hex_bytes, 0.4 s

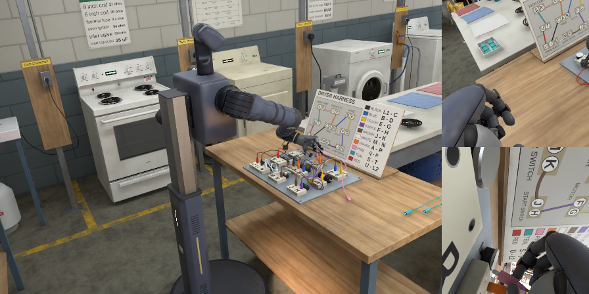R 421 812 1757, 31 45 -83, 95 -6 32, 1, tips 19 35 106, 19 55 108, 7 45 63, -10 44 55, -22 42 50. L -65 594 2121, 11 94 -33, -95 0 -32, 14, tips 17 -27 106, 17 -67 108, 7 -44 74, -10 -40 67, -21 -39 59. Base. Camera 865, -3 38 92, 100 8 0

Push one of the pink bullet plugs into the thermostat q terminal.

82E81281D800800800FFF8008008008087F27F2800800800800800800800800800800800800800800800DAB800800800800800800800800800800800800800800800800800800
